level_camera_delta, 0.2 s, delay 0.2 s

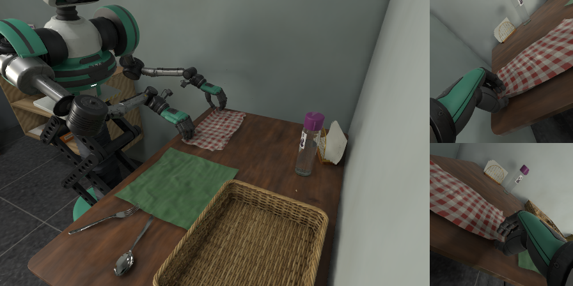R -124 563 910, 28 95 -13, 84 -31 -44, 18, tips 15 30 124, 21 63 125, 4 63 125, -12 63 122, -27 65 109. L 6 564 1161, 28 95 -13, -85 31 43, 18, tips 15 -30 124, 21 -63 125, 4 -63 125, -13 -62 121, -27 -64 109. Base. Camera 589, -1 55 83, 100 2 0

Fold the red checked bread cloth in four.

R484485507508500515498t500501500i500500500m500499500r500500500l500500500 L485485507508500515499t500500500i500500500m500501500r500500500l500500500 B500500500
